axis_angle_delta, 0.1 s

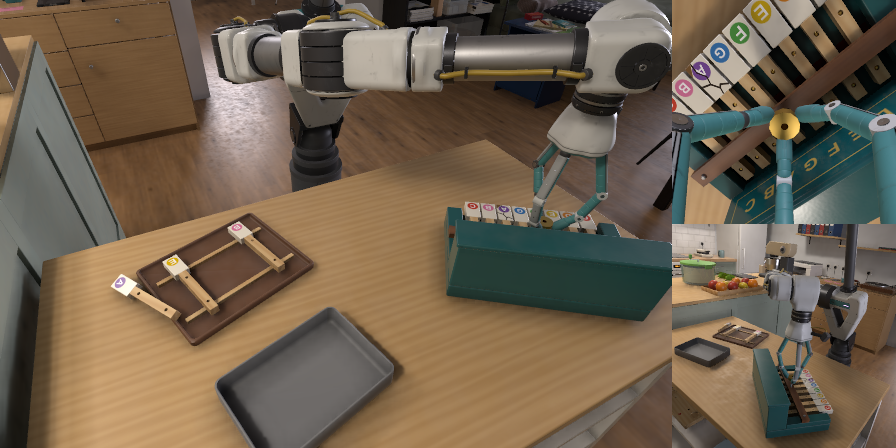R 687 155 92, -1 0 -100, 97 -23 -1, 22, tips 0 -17 199, 15 9 199, -15 9 199. Base. Camera 1036 -367 536, -70 29 -65, 39 92 0

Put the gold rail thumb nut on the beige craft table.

position: -2.7 -3.5 1.9; rotation: 0.02 0.03 -1.00 2.0; gripper: 0.7; thumb: 0.0 0.8 -0.2; index: -1.2 -0.6 -0.4; middle: 1.3 -0.8 -0.5
base: 0.0 0.0 0.0
